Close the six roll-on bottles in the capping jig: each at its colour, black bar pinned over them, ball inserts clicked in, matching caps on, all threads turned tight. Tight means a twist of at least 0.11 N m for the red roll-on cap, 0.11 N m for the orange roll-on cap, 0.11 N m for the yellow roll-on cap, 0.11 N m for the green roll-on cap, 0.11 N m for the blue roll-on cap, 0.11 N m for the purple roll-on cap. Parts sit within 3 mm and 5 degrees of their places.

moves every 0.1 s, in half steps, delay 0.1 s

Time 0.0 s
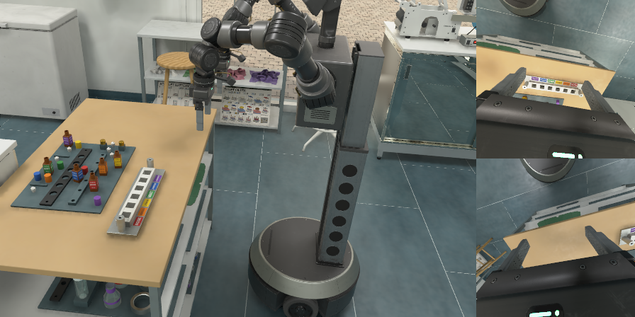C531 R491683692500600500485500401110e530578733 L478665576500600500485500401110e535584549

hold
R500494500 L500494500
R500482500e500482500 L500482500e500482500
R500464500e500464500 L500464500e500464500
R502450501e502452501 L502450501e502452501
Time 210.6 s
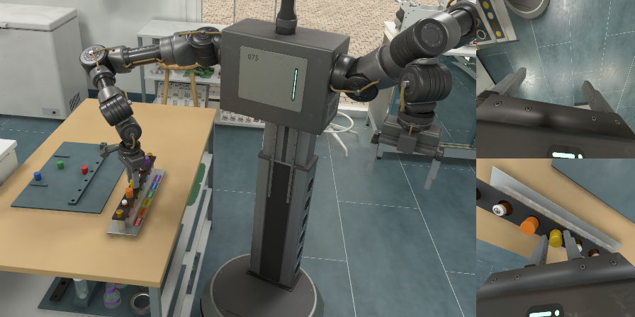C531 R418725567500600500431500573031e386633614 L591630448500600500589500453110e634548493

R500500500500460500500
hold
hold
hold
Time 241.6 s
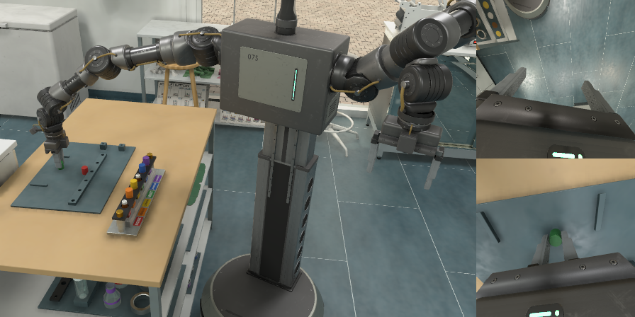C531 R335742620500600500498500600023e388636623 L591630448500600500589500453110e634548493

hold
R500492500
R503482499500496500500
R517462492500480500500
R537448483500458500500
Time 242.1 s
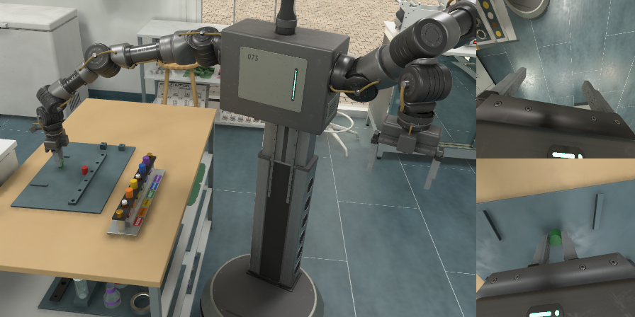C531 R335739620500600501496500600023e388634625 L590630448500600500589500453110e634548493

R568448469500430500500
R593460459498410499500
R605470452498398499500
R602476452499394497500
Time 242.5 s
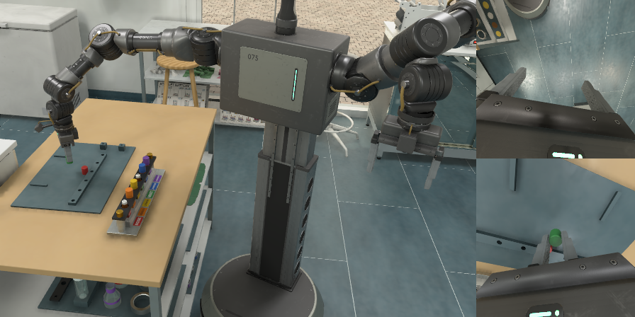C531 R349730613499600500447499585023e389622638 L591630448500600500589500453110e634548493

R596480454501392498500
R593482456501392498500
R591482459501394498500
R591480459499392497500
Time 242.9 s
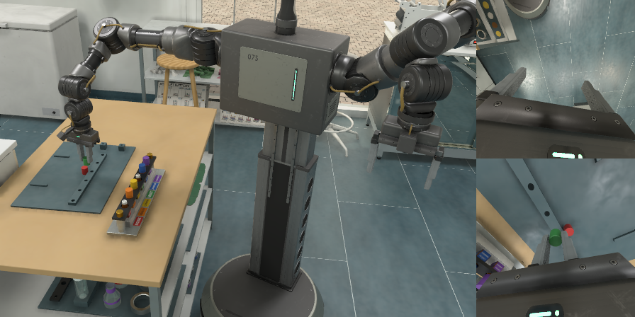C531 R369726604499600500403499526023e391618646 L591630448500600500589500453110e634548493

R591482459499392497500
R589482458501394498500
R590482457500394500500
R593480456500392500500
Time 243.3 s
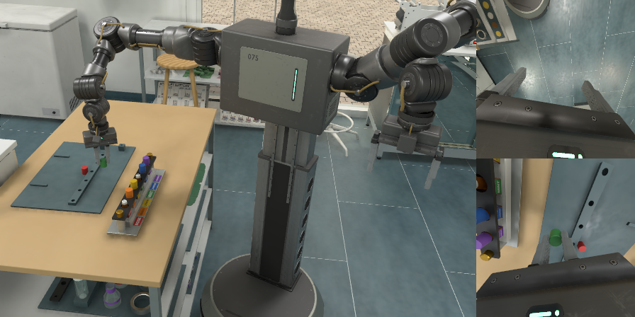C531 R387722596499600500412499452023e391618646 L591630448500600500589500453110e634548493

R600480456501392498500e482504456
R604478453501396498500e480504436
R596480454501410498500
R588488460501426498500
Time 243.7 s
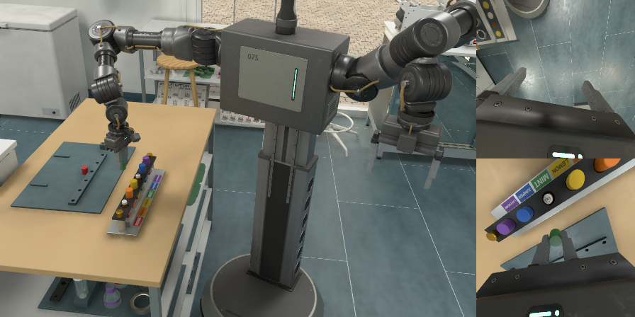C531 R407717586499600500468499405023e388619638 L591630448500600500589500453110e634548493

R565500470501448498500
R543508479498468499500
R520508491498486499500
hold
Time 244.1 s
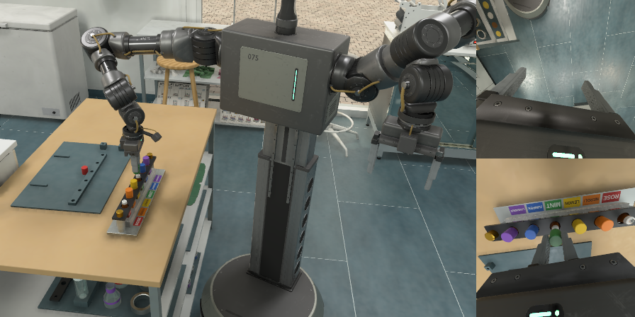C531 R419717580500600500501500400023e386621624 L591630448500600500589500453110e634548493

hold
hold
hold
hold
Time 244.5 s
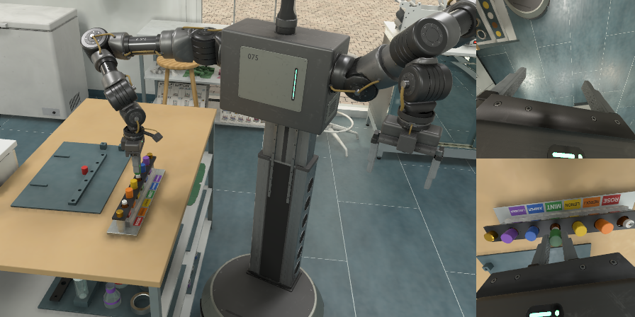C531 R419718581500600499502499400023e386622624 L591630448500600500589500453110e634548493

hold
hold
R502500501
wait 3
R500502500
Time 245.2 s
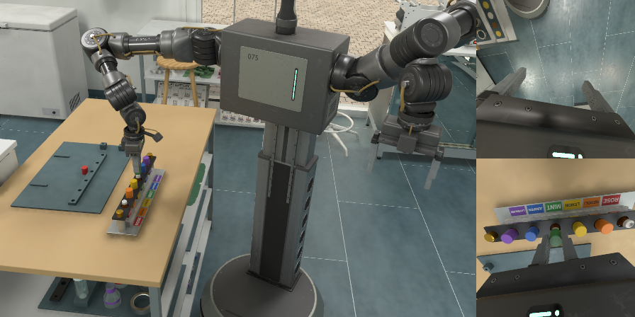C531 R420718581500600499502499400023e386622624 L591630448500600500589500453110e634548493

R502506501
R502514501
R500522500
R500524500
